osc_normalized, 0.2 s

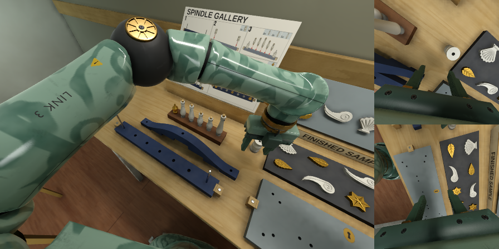R 323 -318 202, 1 0 -100, 93 -37 0, 54. L 450 -144 78, 0 0 -100, 0 -100 0, 56. Base. Head 13 50. Camera 193 16 451, 63 14 -76, 22 -98 0

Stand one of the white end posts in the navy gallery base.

[-0.006, -0.001, 0.001, 0.000, 0.000, 0.000, 0.02, 0.000, 0.000, 0.000, 0.000, 0.000, 0.000, -0.02, 0.000, 0.000, 0.000, 0.000, 0.000]
